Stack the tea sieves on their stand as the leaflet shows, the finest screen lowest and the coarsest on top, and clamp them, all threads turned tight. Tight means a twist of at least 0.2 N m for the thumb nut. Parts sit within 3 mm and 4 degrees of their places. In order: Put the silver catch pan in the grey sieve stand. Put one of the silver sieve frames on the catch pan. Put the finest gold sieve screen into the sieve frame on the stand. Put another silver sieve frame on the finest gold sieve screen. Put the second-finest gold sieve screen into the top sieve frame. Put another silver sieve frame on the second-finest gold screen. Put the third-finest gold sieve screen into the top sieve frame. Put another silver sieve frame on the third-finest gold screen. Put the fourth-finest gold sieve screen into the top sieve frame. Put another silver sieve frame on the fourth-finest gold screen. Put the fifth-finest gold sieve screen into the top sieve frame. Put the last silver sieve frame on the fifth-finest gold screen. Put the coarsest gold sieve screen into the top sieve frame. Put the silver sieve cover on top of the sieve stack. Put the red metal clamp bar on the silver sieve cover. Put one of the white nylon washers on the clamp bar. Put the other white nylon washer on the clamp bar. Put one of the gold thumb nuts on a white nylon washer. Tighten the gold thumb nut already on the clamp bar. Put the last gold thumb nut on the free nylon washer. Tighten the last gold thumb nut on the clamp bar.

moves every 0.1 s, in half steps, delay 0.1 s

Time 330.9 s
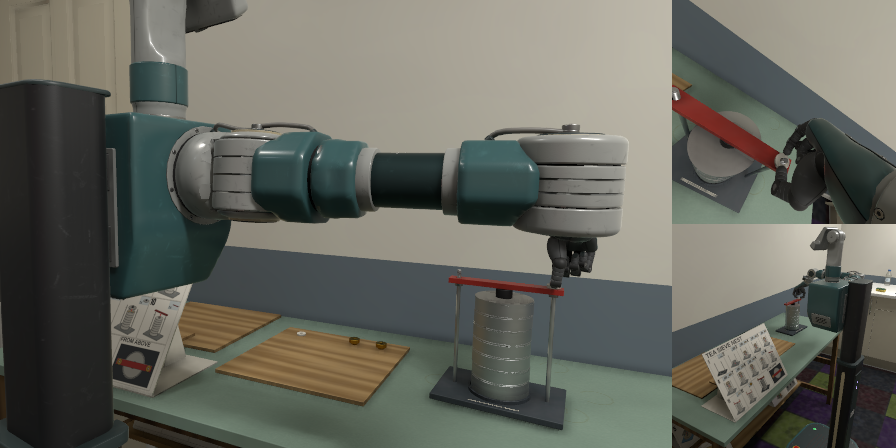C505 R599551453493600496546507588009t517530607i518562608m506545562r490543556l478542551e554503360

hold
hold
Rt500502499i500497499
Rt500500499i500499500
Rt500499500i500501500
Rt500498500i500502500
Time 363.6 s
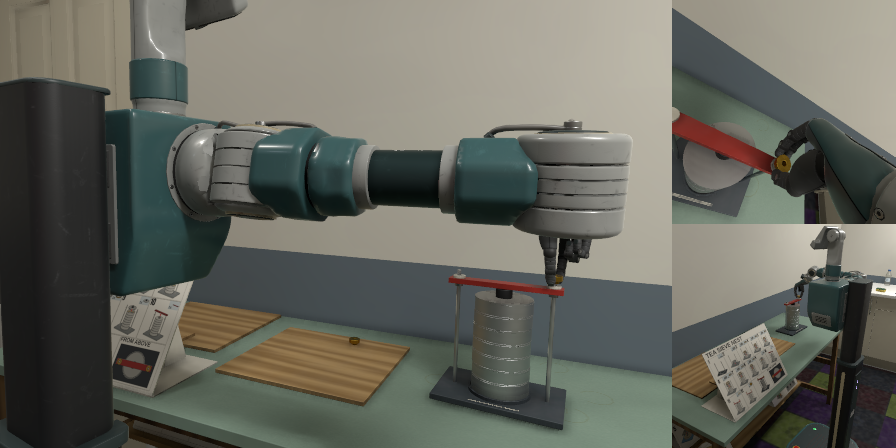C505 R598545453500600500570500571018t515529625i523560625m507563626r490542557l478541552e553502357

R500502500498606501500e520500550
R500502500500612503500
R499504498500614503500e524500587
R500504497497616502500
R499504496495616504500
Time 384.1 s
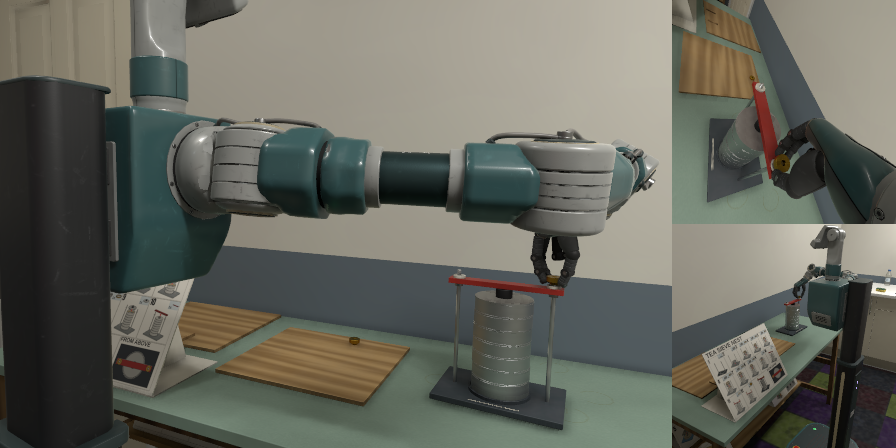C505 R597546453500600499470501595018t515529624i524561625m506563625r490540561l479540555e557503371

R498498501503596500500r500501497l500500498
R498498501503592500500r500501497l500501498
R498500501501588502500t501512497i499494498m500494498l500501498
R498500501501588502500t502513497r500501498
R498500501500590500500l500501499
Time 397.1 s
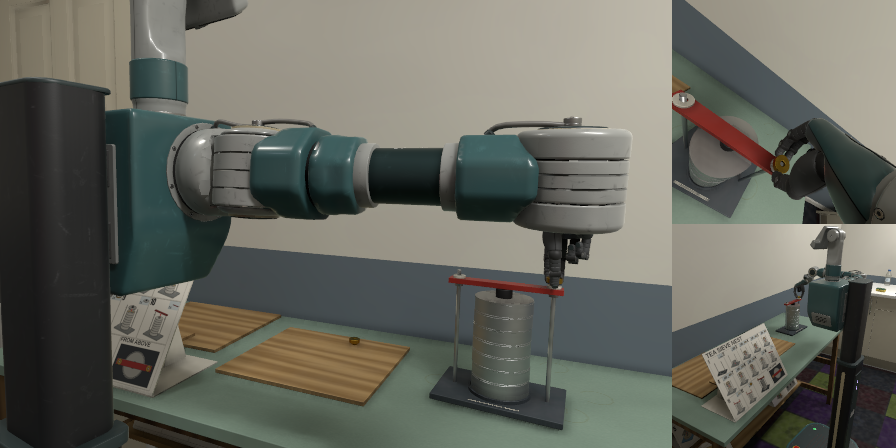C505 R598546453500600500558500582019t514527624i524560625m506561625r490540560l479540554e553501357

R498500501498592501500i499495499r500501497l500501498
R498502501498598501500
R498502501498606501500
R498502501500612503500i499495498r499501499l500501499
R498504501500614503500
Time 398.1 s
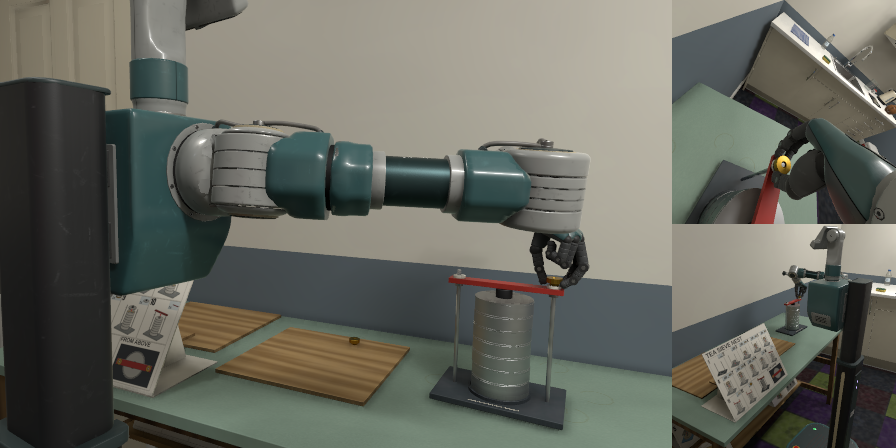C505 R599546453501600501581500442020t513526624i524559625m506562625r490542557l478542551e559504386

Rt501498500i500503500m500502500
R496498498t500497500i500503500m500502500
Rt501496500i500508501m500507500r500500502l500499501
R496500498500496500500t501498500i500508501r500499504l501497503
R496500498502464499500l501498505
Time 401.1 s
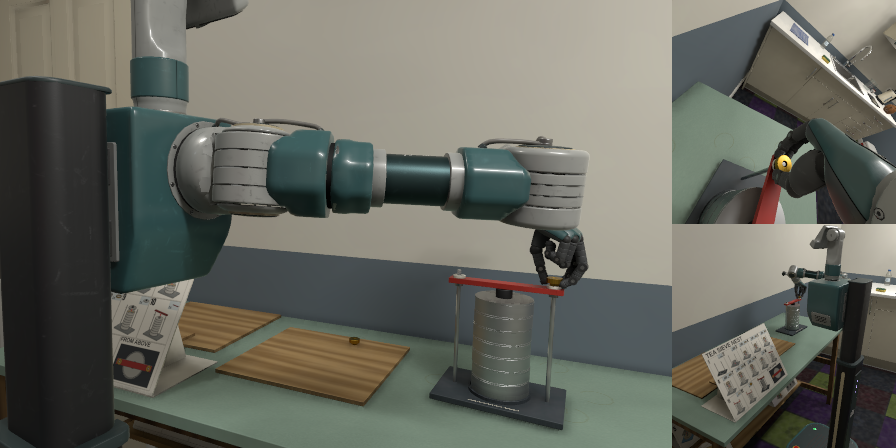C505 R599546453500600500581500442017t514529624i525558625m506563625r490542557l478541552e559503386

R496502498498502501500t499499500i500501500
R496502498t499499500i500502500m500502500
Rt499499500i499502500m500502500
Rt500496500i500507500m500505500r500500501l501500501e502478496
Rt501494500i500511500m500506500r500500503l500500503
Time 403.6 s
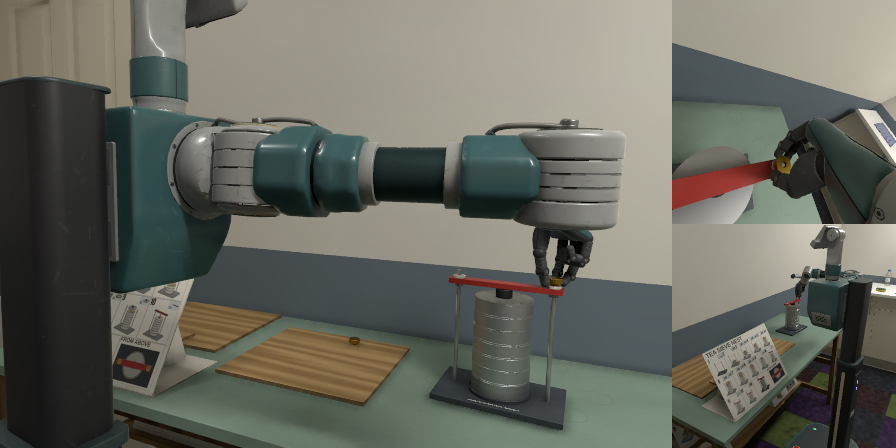C505 R598546454500600500594500535017t516529624i524559625m506562625r490540563l479539557e555501363

R499502498500580503500t502527490i497487495m499485494r500500497
R500502497501590502500t503525491i498489496m500485494l501501498
R499502496498592501500t505528489i498487495m500483492r500500497l500500498
R498502494498592501500t507531487i497487495m499481491l500500498
R496502495498574501500t509533486m497480490r499500497l500500498
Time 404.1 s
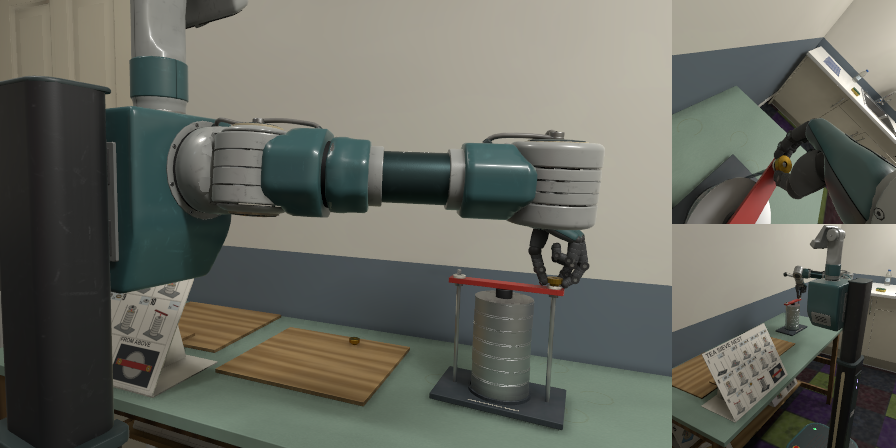C505 R599546454500600501591500459015t510529623i524556624m508563626r491540559l479539554e559503381

R496502495498540501500r499501498l500501498
R495502494498514501500t512532487m498478490
R495500494498506501500
R496500495498506501500t507516495i498494497m502489495e502478503
R496500495498506501500t499500500i500499500m500501500r500499500e502478503
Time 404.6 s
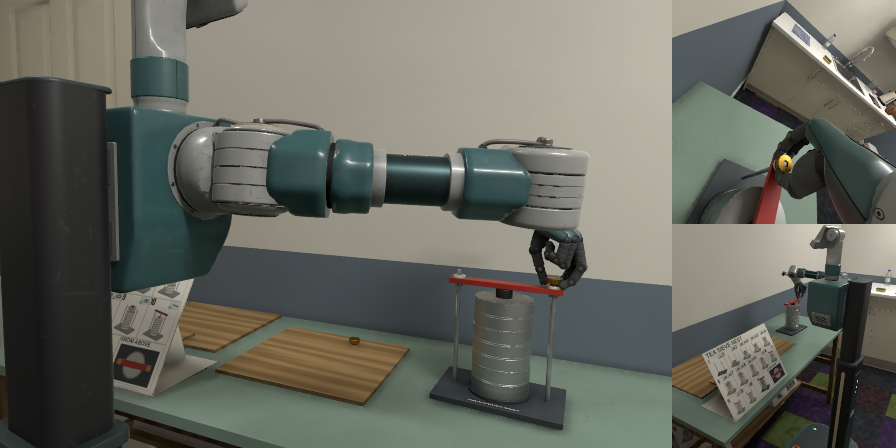C505 R599546454500600500582500442014t509530623i524556624m504563626r490541557l479540552e559502387

R496500495500504500500t499499500i499500500m500502500e498492501
R496502495t500499500i499501500m499502500e498500501
Rt500499500i499501500m500502500
Rt500498500i500502500m500503500
Rt503493500i500511499m501507499r500500502l500500503
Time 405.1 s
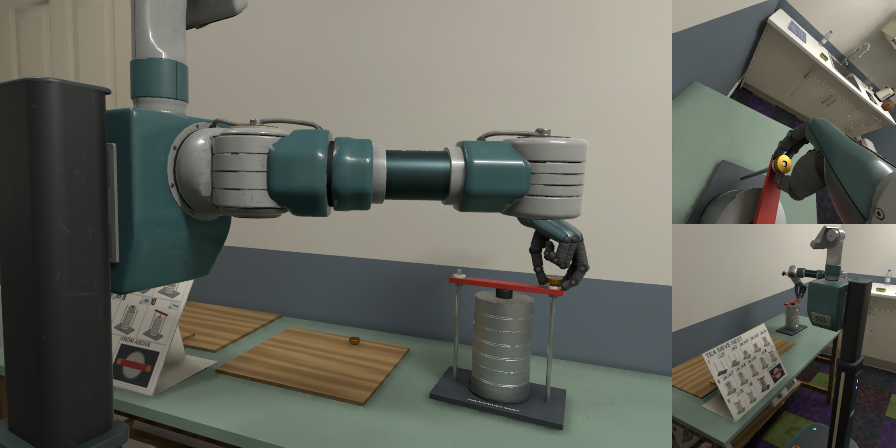C505 R599546453500600500580500440022t508526624i524560625m504567626r490540557l479540552e559501387

R496500498500486500500t506493500i500513499m502506499r500501505l500499503
R496500501500452500500t505497501i499511500m502503500
R496500501502424499500t503501501i500503501m501500500r500499503l500499504
R494498499500412497500i500499501m501499500r500500502
R496496501500410497500t501505500i500497500m501495499r500500504l501500504
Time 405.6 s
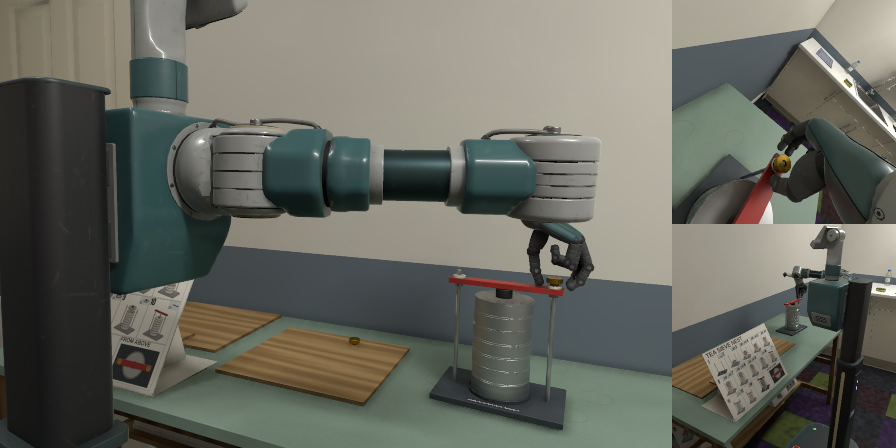C505 R599546453500600499598500482035t514522625i524572625m506572626r490540563l478539557e558501375

R495498504502408499500t501506500i500495500m500494500
R496498501502422499500t501505500i500495500m500495500
R497498500503454498500t500505500i500496500m500495500
R497498500503482498500t500499500i500495500m500495500
R496500501502494499500i500495500m500494500
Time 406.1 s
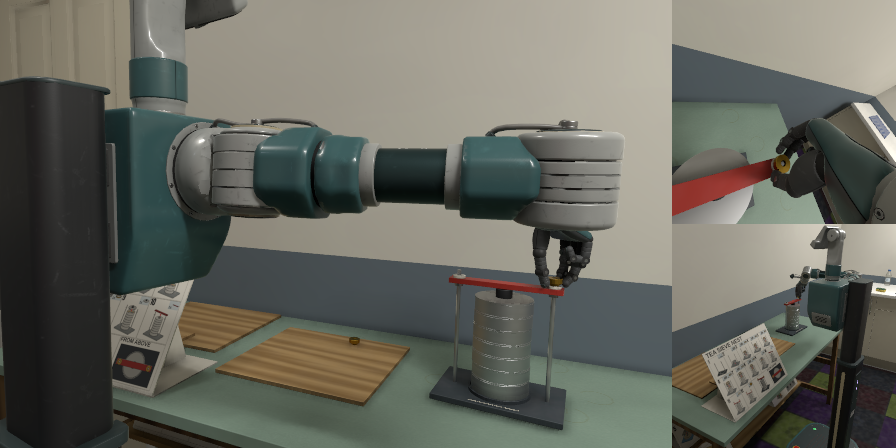C505 R598546453500600500594500535023t515527625i524565625m506564626r490540566l479539560e555501363

R496500501500494500500i500495500m500500499
Ri500495500
R497500500500496500500i500495500
R497500500500496500500t500505499i499498499m500496499
R497500500500510500500t501515496i498495497m500492497r500500497l500500498
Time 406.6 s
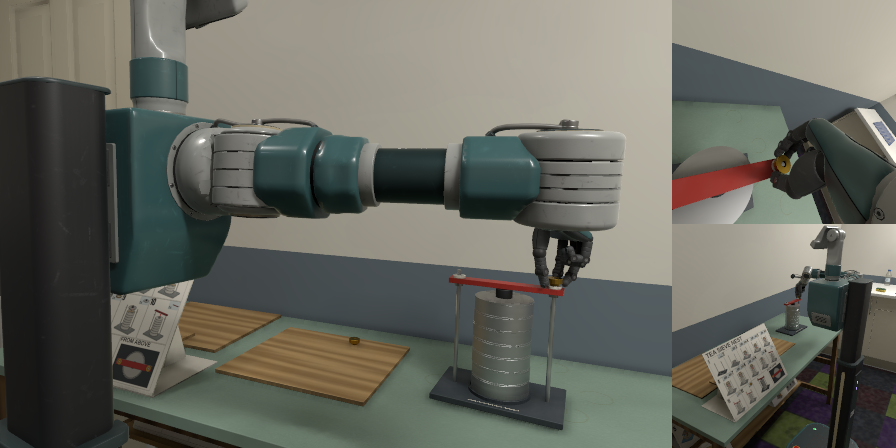C505 R598546454500600500592500539021t515526625i524559626m506565625r490540566l479539560e555501362

R499502498501544502500t502519495i498493497m499491497
R499502498501576502500t502521494i498490497m499489496r500500497l501500497
R500502497498590501500t504524492i498489496m499487495r500500497
R500502497498592501500t508527490i498488495m499485493r500500497l501501497
R501502494498592501500t511530488i498488495m499483492r500500497
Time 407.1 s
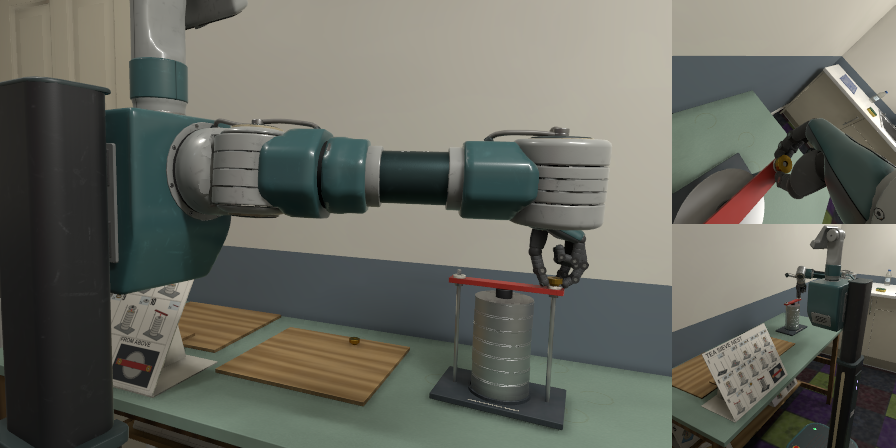C505 R598546455500600501598500478014t512531623i523555624m506564625r490540561l479539556e558503377

R498502491497580502500t508531487m499480491r500500497l500500498
R496500491498548501500m500479490r500501497l500500498
R494500489498520501500t509531487m500476489l500500498
R493500490498506501500t500524489i498494498r500501498l500501498
R494500492498504501500t499515494i499497499m495486495r500500499l500500499
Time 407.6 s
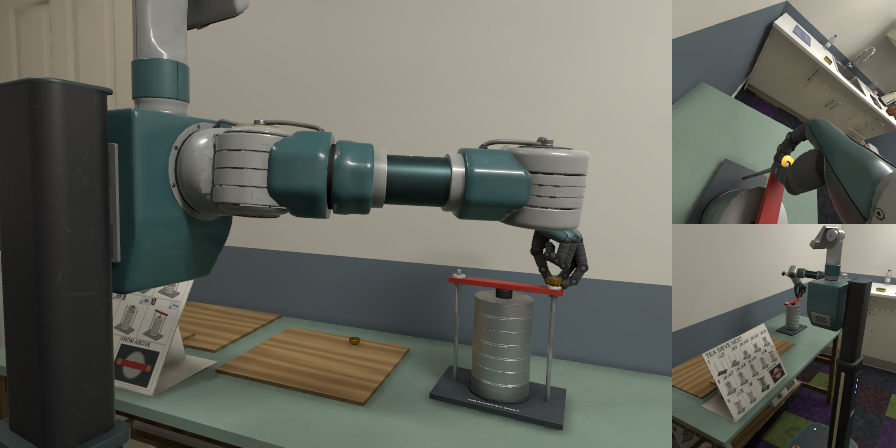C505 R599546454500600500582500443005t520537622i523550622m512563625r490541558l479540552e559504386

R495502494498506501500t499503499i500500499m496496499r500500501l500500501
Rt500500499i500502500m498501500e503478500
Rt500499500i500502500m499502500r500500501
Rt500499500i500503501m499502500
Rt500498500i500503500m499502500
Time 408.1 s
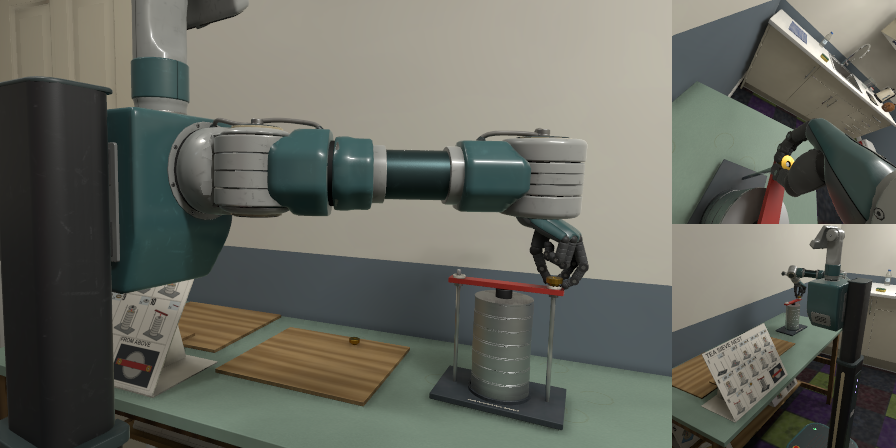C505 R599546454500600500581500441010t520534623i523552622m508567626r491541558l479540553e559501387

R496502491t499491501i501514502m499507500r500500502l500500502
R496502491500492500500t497489501i501519502m499508499r500498503
R494500492500460500500t495491502i500518502m499504500r500498503
R496500498502428499500t495494501i499509501m499499500r500500502l500500502
R497500500502412499500t497498501i499501501r500500502
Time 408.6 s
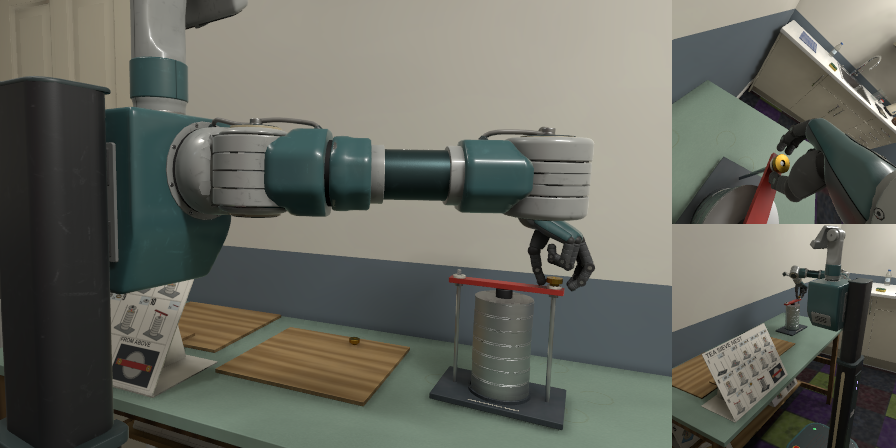C505 R599546452500600500593500464037t515522624i524574625m506573625r491539562l478540555e558501379

R496498501500410497500t499506500i500497500m500497500r499501504l501499504
R494498502500410497500t500507500i500496500m500495500
R494498502502418499500t501507500i500495500m500495500
R496498501502448499500t500505500i500496500m500495500l500500501
R496498501503476498500t500500499i500496500m500495500
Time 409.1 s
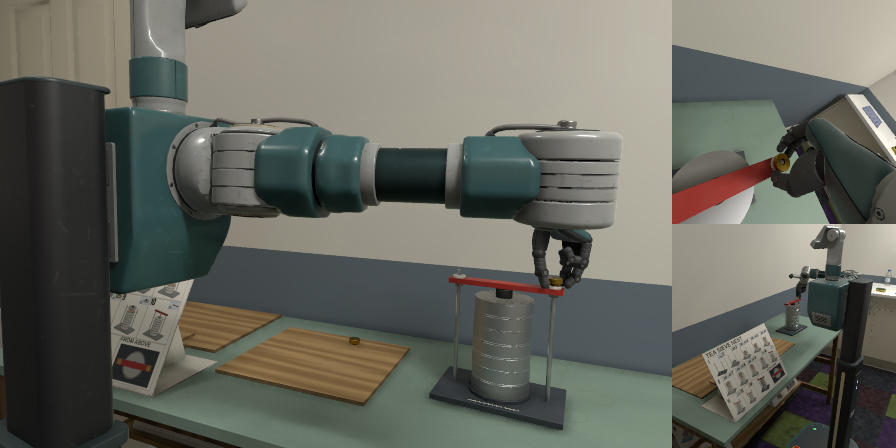C505 R598546453500600499595500532024t515528625i524568625m506567625r490540566l479539559e555501363

R497500502503492500500t500499499i500495500m500495500
R498500501501496502500m500499500
R497500500500496500500i500495500m500501499
R497500500502494499500t500499500i500495500
R497500500500494500500t500500501i500499500m500499500
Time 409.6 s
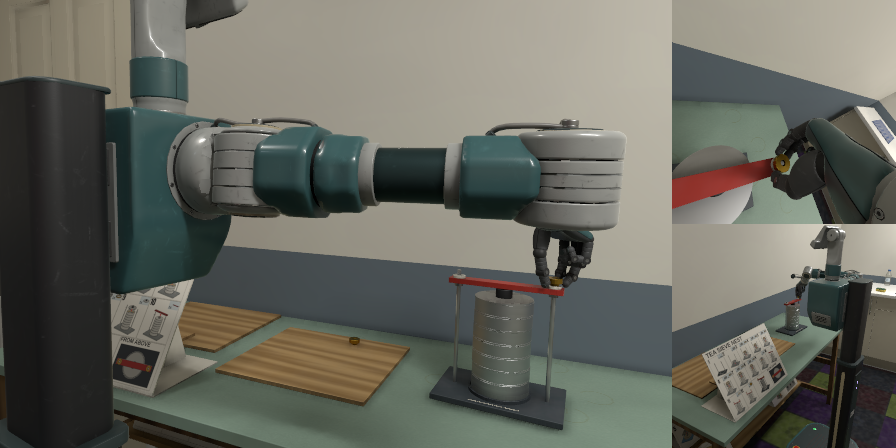C505 R598546453500600500593500538022t515527624i524563626m506565625r490540566l479539560e555501362

R497500500500504500500t501511497i499495498m500494498r500501499l500500499
R497502500500538500500t502517495i498493497m500491497r500500497l501500497
R497502500500572500500
R499502498498588501500t503517495i498492497m499491497r500500497l501500497
R500502497500592503500t506520494i498490497m499489496r500500497
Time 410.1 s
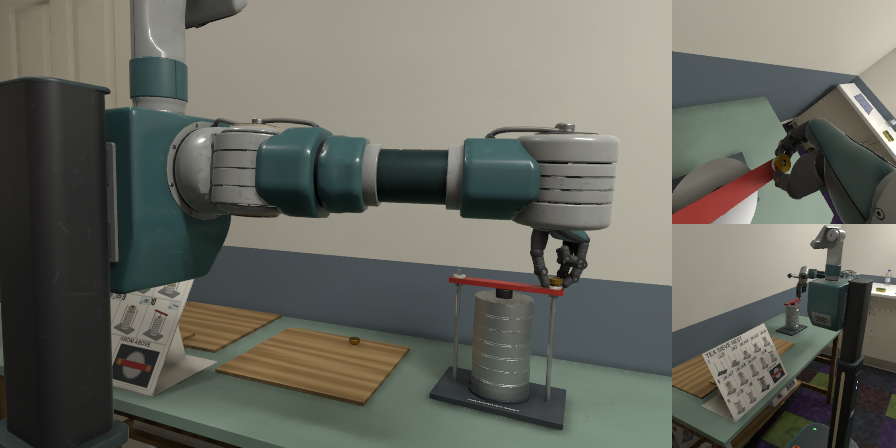C505 R598546453500600500600500498018t510529623i524561625m506563625r490540563l479539557e557502371

R499502496500592503500t509523492i498488496m499488495l500500498
R499500498498584501500t511527490i498487495m500488495r500500497l500500498
R497500500497554500500t514530488i497486494m500486494l500501498
R500500500499522498500t516530488i496484493r500501497l500501498
R500498500500508500500t519529488m499487493l500501498e503478508
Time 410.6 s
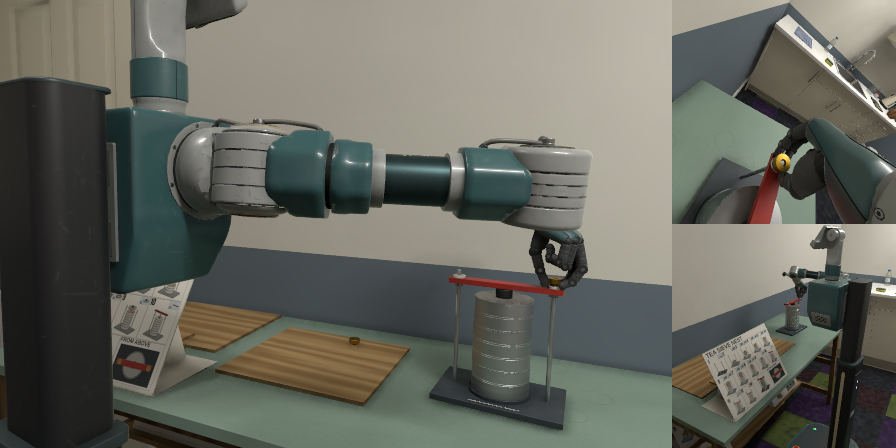C505 R598546453500600500583500444013t504532622i524560625m507561624r490540559l478540553e559504385

R499498498500506500500t515521494i497489496m499490496e502478503
R498498501500506500500t505506499i500497499m500497499r500500501l500500501e501490504
R498498501500506500500t500500499i501500500m500502501
Rt499499500i501501500m500503501r500499501
Rt500499500i500502500m500503500
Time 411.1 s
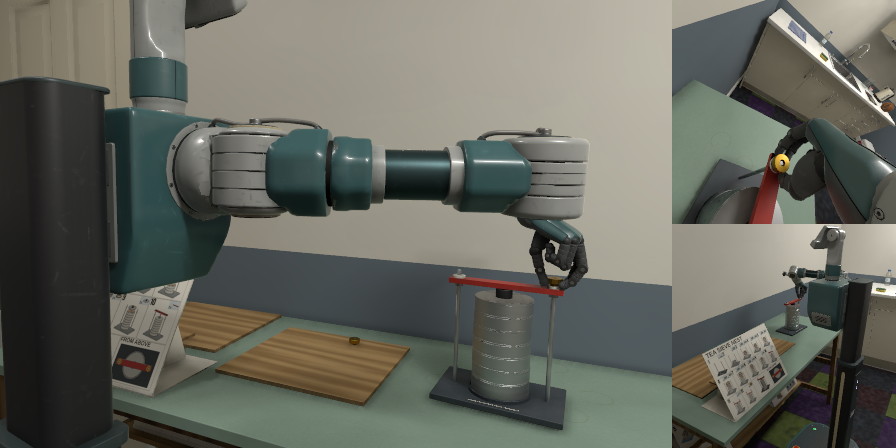C505 R599546452500600499580500440016t504530622i525562625m507561624r490540559l478541553e559501386

Rt501499500i500502500m500503500
Rt504494501i500507500m500507500r500500502l500499501
Rt509493501i500507500m500507500r500501504l500500502
Rt510494502i499505500m500505501r500500503l500500503
R497500500500496500500t507498501i499502500r500500502l500500503
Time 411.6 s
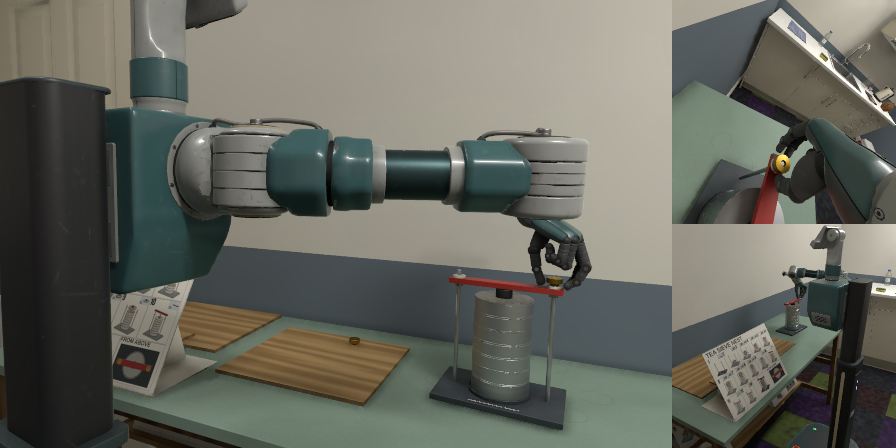C505 R599546453500600500580500441031t510523623i525569625m507569625r490540562l478540555e559501386

R496500501500466500500r500500502
R497498502502434499500t501501500i500501500r500501503l501500502
R497496500502416499500r500500502
R496496501500410497500t501502500i500499500m500497499r500500502l501499502
R494496502500410497500t501504500i500496500m500494499
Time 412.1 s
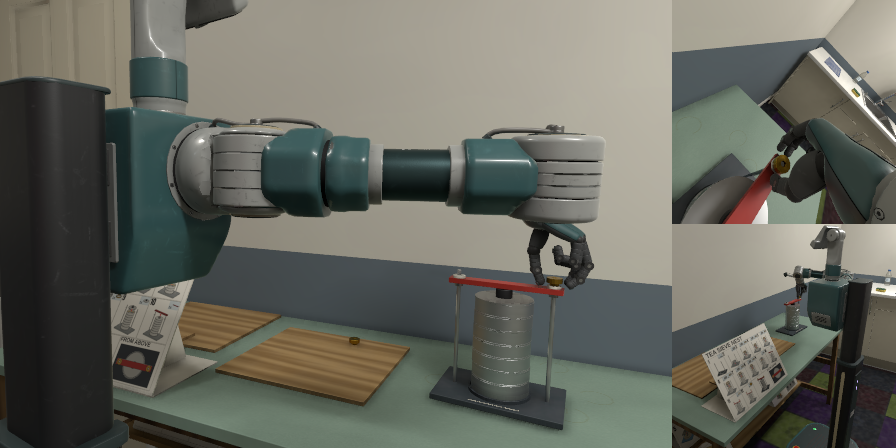C505 R599546453499600499599501484033t514522624i524571625m507570626r490540565l479540559e558501377

R494498502502414499500m500495500
R494498499502442499500t500503500i500496500m500496500
R497498500503474498500t500503500i500496500m500496500
R497500500502490499500i500496500m500498500
R497502500500494500500t500498500i500496500m499500500
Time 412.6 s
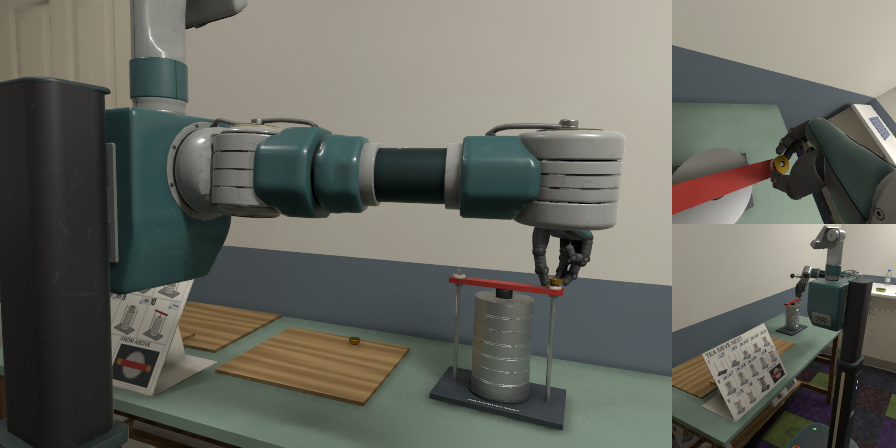C505 R598546453500600500593500536022t515527624i524564625m507564625r490540566l479539560e555501363

R497502500501496502500i500496500
R497500500500496500500i500496500
R497500500500496500500i500495500
R497500500500500500500t500505499i499498499m500497499
R498502497500530500500t501518496i498493497m500491497r500501498l500500498
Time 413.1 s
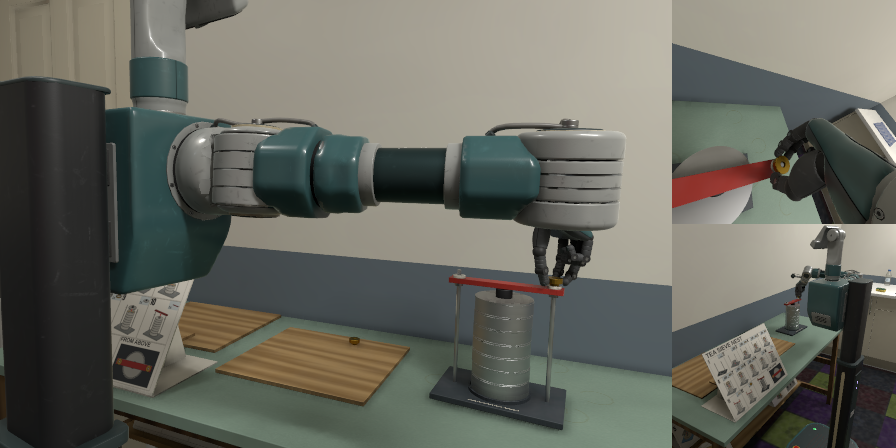C505 R598546454500600500592500539022t515525624i524559626m506564625r490540566l479539560e555501362

R498502497500566500500t503529490i497487494m500486494r500500497
R499502498498586501500t503522493i498489496m500489495r500500497l501500497
R500502497498592501500t506524492i498488496m499486494r500500497
R499502496498592501500t510527490i497488495m499484493r500500497l501501497
R498502494498588501500t513531488i497488495m499482492r500500497
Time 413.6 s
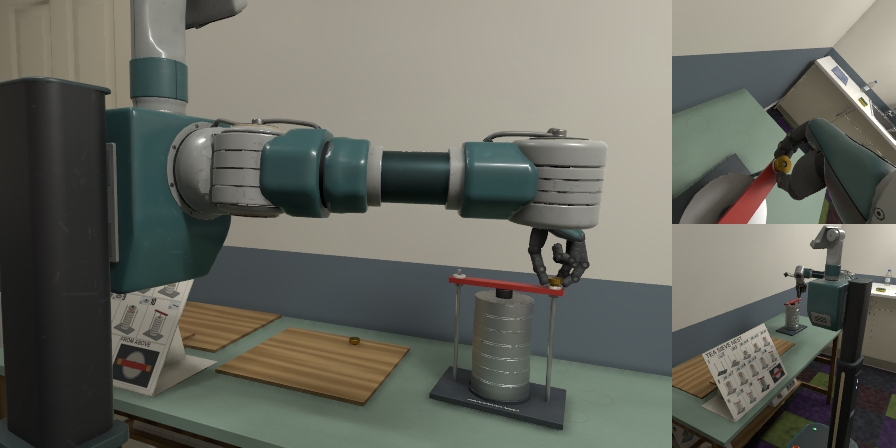C505 R598546454500600500597500477016t508529623i524557624m506564625r490540562l479539556e558502375

R497502492498560501500t514531488r500500497l500500498
R496502491498528501500t508531487i498489496m498478490r500500497l500500498
R494502489498512501500m497476489l500500498
R492502493498506501500t498518493i499493498m498481492
R489502498500504503500t496499501i499497499m500497499r500500501l500500501
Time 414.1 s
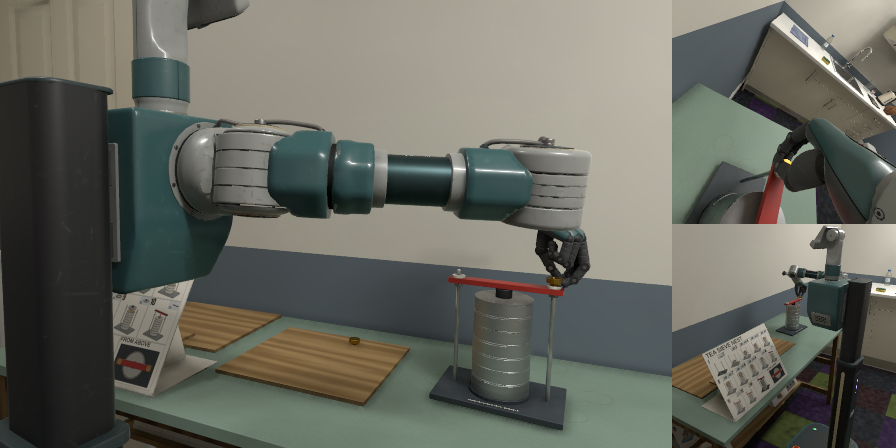C505 R600546453501600500582499442000t524547618i523552623m505558624r491540558l479540553e559503386

Rt496490503i499499498m501506501
Rt496489503i499499498m501506501e503478500
R490500500500500500500t496489503i500499499m501505501
R490502500t495489503i500499499m501504500
Rt494485504i500504500m501505500r500500501l500500501
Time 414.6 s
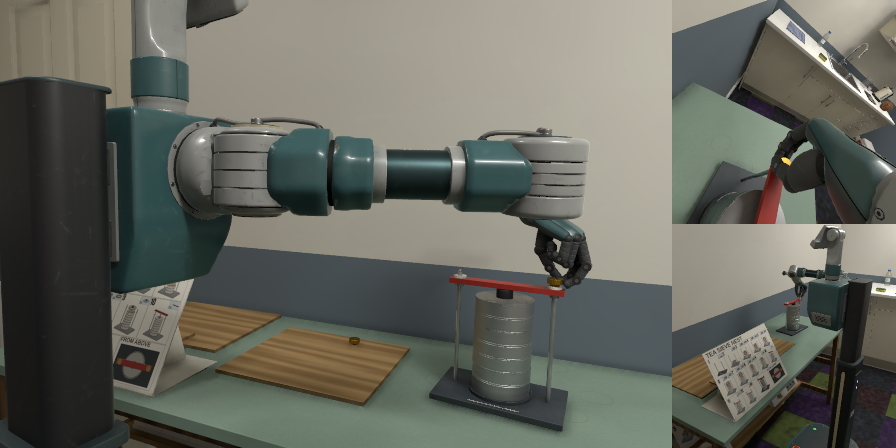C505 R600545453501600500580499440001t525544619i523556624m507566625r491540559l479540554e559501386

Rt490480506i500508501m500503500r500500502l500500502
R491502502t488474506i500510501m500503500l500500502
Rt485463505i500514501m499507500r500500502l500500503
Rt483458503i500512501r500500502l500500502
Rt481456502l500500502
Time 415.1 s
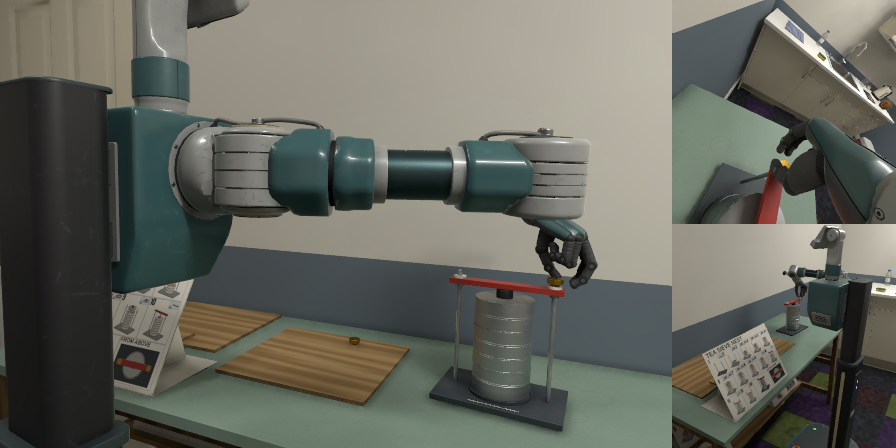C505 R600545452500600500580500440039t517519624i523572625m507575625r491540562l478540557e559501387

Rt491482499i500504500r499500502
Rt504509501l500500501
Rt507517502r500500502l500500501
Rt506514501r500500502
hold
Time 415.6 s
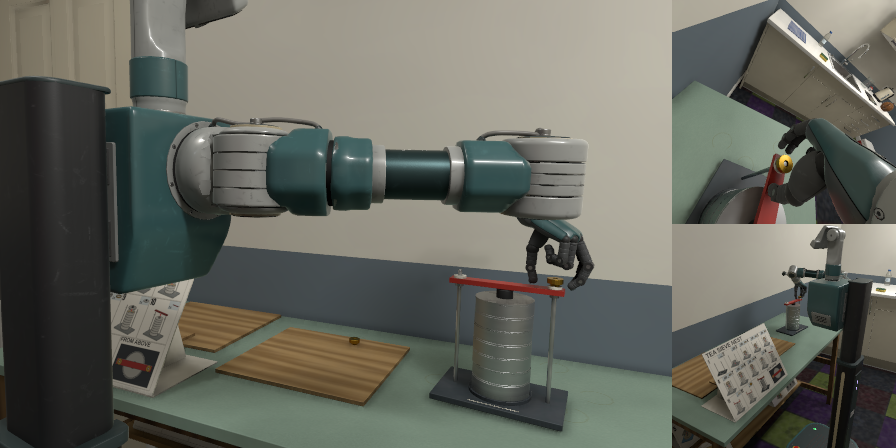C505 R599546453500600500580500441046t513515625i523576625m506576625r490540565l478540559e559501387

Rl501499501
hold
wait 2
R496500501500464500500t500503500i500497500m500497500
R494500502502428499500t500505500i500496500m500495500
R494498499500412497500i500496500
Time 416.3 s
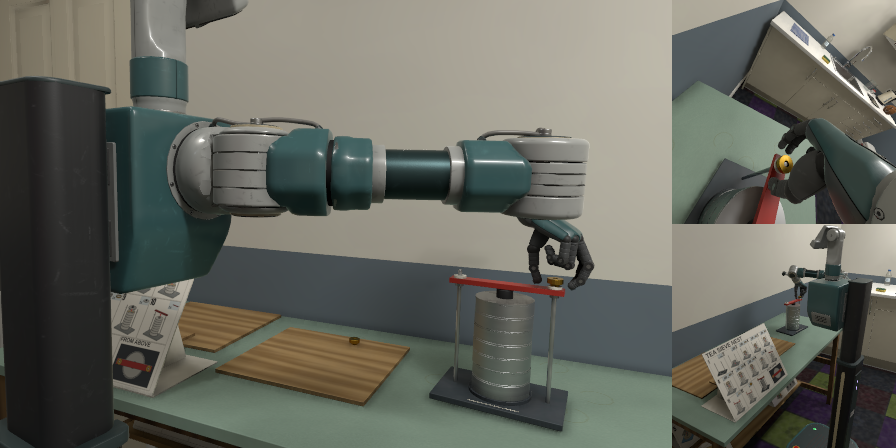C505 R599546453499600500589500455041t515519624i523575625m506574625r490540566l479539560e559501380

R494498499500410497500t501504499i500499500m500499499
R494500502500410497500t501515497i500494499m500494498r500501498l500500498
R496500501502416499500t500504500i500496500m500496500r500501500l500501500
R496498501502444499500t500501501m500497501r500500501l500500501
R499498498502474499500t499495501i500498501m500498501l500500501
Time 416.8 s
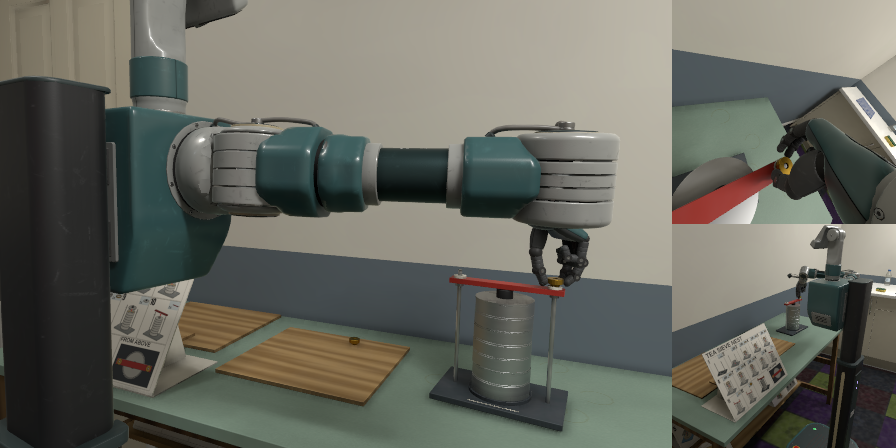C505 R598546454500600499595500530025t516527624i523568625m506567624r490540565l479539559e555501364

Ri500497500m500496500
R497502500500496500500i500496500m500496500
R496500501500496500500t500499500i500495500m500496500
R497500500502494499500m500496500
R496500498502494499500i500495500m500501500
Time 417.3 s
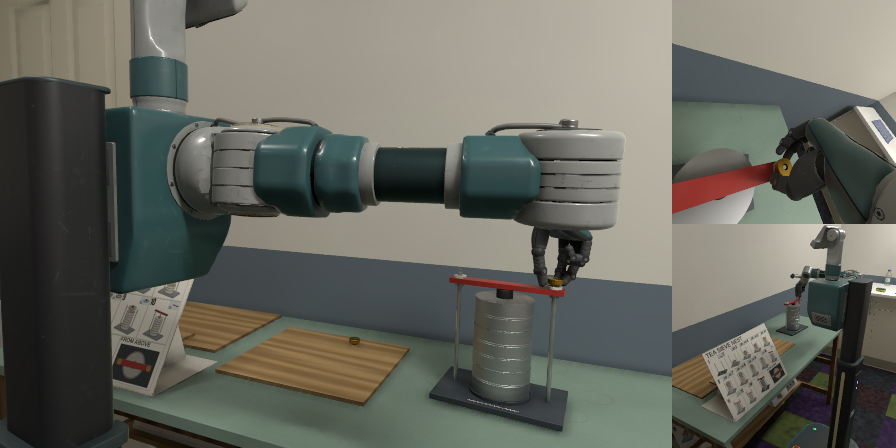C505 R598546454500600499593500537025t515524624i523564625m506563625r490540566l479539560e555501363

R496500498500500500500i500495500m500501500
R497500500500526500500i500495500
R500502500501552502500i500495500
R497502500500566503500i500495500
R497502500498570501500i500495500
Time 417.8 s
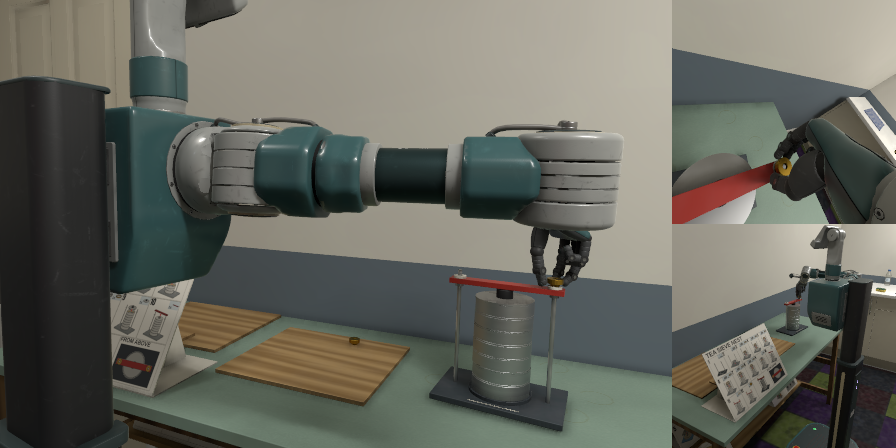C505 R598546454500600500598500522022t515524624i524556625m506564625r490540566l479539560e556502366

R497502500498570501500t500508499i499497499m500496499r500500499
R498502497498570501500t502521495i498492496m499490496r500500497l500500498
R496502495498570501500t503532489i497487493m499484493l501500497
R496502495498564501500t503528488i497486493m499482492r500500497
R495502494498542501500t502525489i497490496m499478490r500500497l501501497
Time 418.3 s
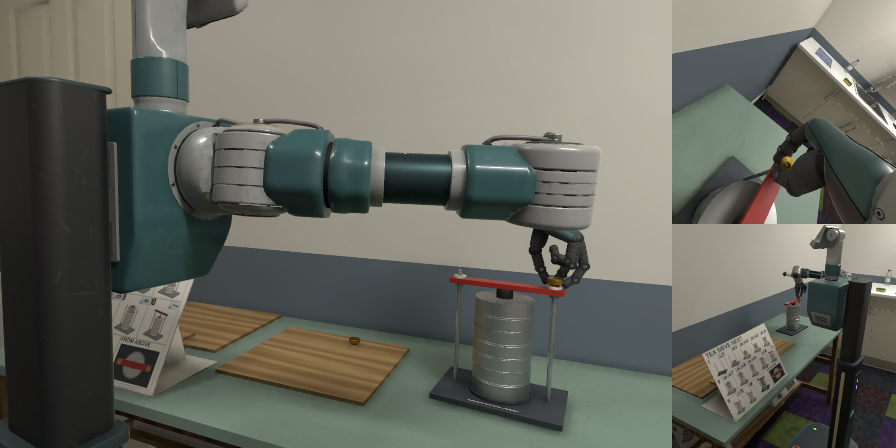C505 R599546454500600501589500454005t517536622i523546622m507566626r490540564l479539557e559503384

R494502495498520501500i497492497m498477490r500500497
R492502493498508501500t502525489i497491496m496476490r500500497l500500498
R492502493498506501500t502520492i499492497m496481493l500500499
Rt501507498i500498499m500493498r500500501
Rt500499500i499502500m503500499l500500501
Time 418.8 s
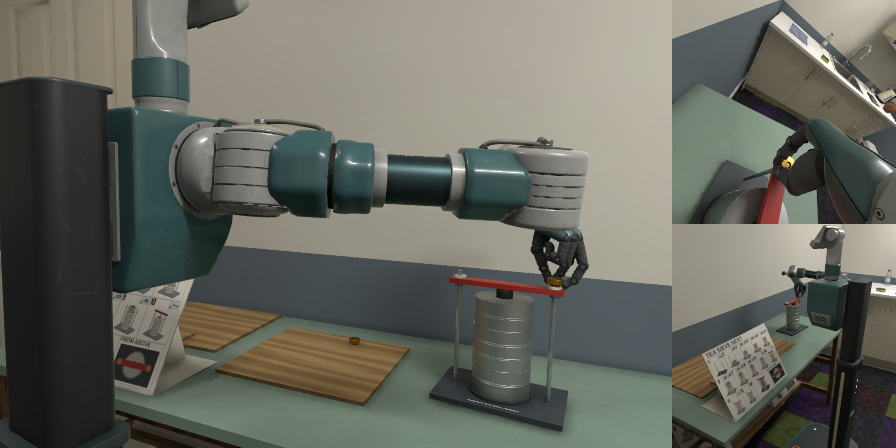C505 R599545454501600501581500441005t516535623i523544623m507566627r490540560l479540554e559504387

Ri499502500m501501499
Rt499498500i500503500m501501499
Rt500498500i500503500m501500499
Rt500494500i500509501m501503499r500500501l501500501
Rt500488501i502521502m499508499r500500502l500500502
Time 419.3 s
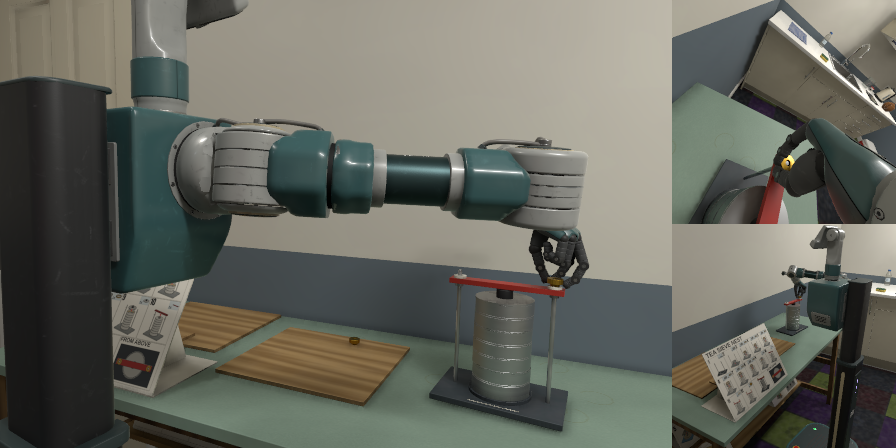C505 R598545454501600501581500441011t516533623i522547622m510570626r490540561l478540555e559504387

R497504490498500501500t499490501i501526502m498508499
Ri501530502m497504500r500500502l500500502
R500502493i500522501m498498500r500500502
Ri500503501m499495500r500500502e503476500
Ri501494501m499496500l500500501
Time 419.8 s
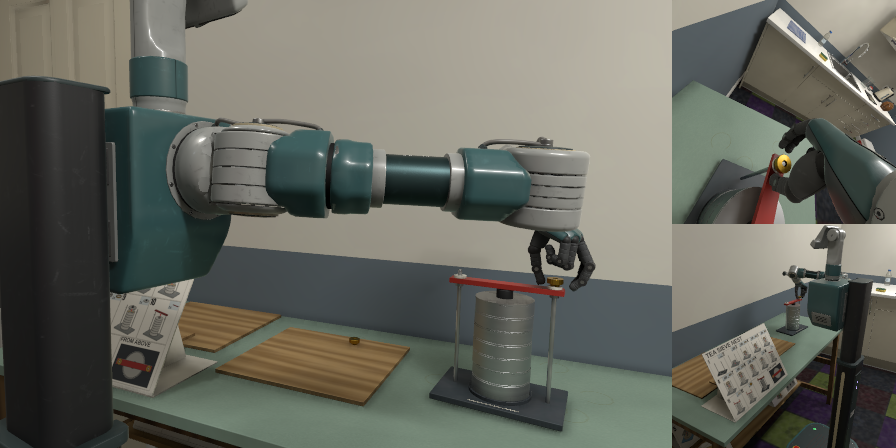C505 R598546452500600500580500441042t515522624i523581624m507576625r490540565l478540558e559502386

Ri500492501
hold
Ri500498500r500500501l501499501
hold
R497500500500494500500t500501500i500498500m500498500
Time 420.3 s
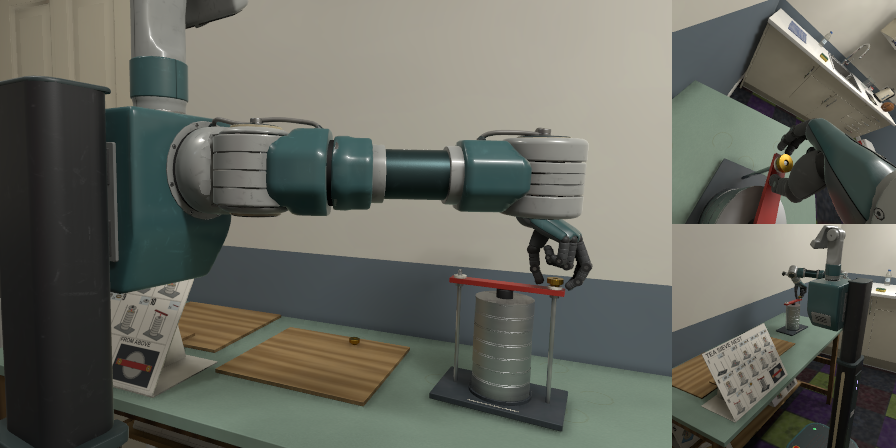C505 R598546453500600500581500441036t515522624i524573625m506573625r490540566l479539560e559501387

R497498500500464500500t500503500r500501500
R497498500502432499500t501512498i499494499m500494498r500501498l500500498
R497498500500414497500t500502500i500499500m500498500r500500499l500500499
R496498501500410497500t501508498i500495499m500495499r500500498l500501498
R496498501502410499500t499495501i501498501m500498501r500500501l500500501
